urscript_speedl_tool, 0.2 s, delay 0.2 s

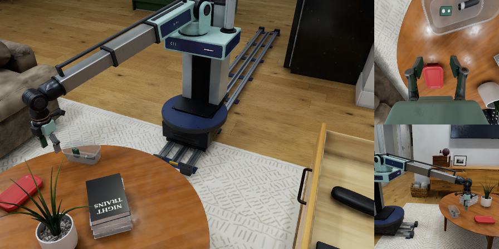R -557 813 957, 0 100 0, 90 0 -44, 62. Camera 1333, 0 59 81, 100 -1 0

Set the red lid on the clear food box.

speedl(in_tool([-0.089, -0.025, 0.075, 0.00, 0.00, -0.03]), a=5)
rq_move(80)
